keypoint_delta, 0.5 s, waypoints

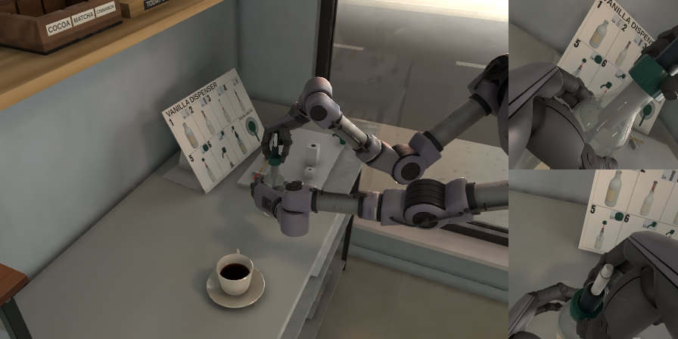R 58 708 1097, -12 93 -34, -74 15 66, 29, tips 11 21 124, 22 66 125, 5 65 126, -11 40 62, -27 38 56. L 59 800 1096, 28 26 92, 96 0 -29, 56, tips 16 -10 124, 23 -80 125, 5 -82 125, -14 -84 122, -35 -78 109. Base. Camera 1694, 0 57 82, 100 0 0

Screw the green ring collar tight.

R520500487430505540492496513t512539485i499481494m500479490r500501495l500501497 L499499500485500503513499495t502468494i499514498m500509499r500504500l500502501 B501500500
